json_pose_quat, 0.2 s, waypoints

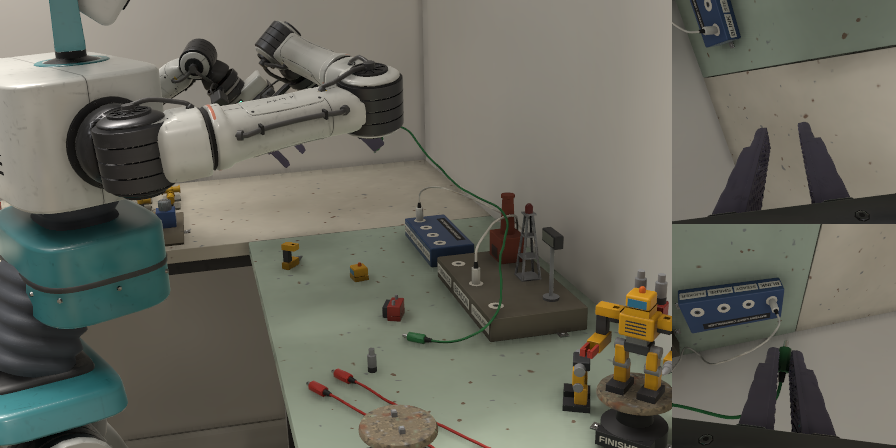R 582 -14 1012, 70 -1 -71, 42 82 40, 12. L 549 209 955, 59 -22 -77, -66 41 -63, 31. Base. Camera -328 -1183 1348, 54 78 -31, 81 -59 -5
{"right": {"position": [0.582, -0.014, 1.012], "rotation": [0.362, 0.281, 0.882, 0.111], "gripper": 0.012}, "left": {"position": [0.549, 0.209, 0.955], "rotation": [0.213, -0.475, 0.813, -0.260], "gripper": 0.031}, "base": [0.000, 0.000, 0.000]}

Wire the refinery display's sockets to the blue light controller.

{"right": {"position": [0.613, -0.029, 0.964], "rotation": [0.400, 0.210, 0.891, 0.044], "gripper": 0.000}, "left": {"rotation": [0.213, -0.474, 0.813, -0.261]}}
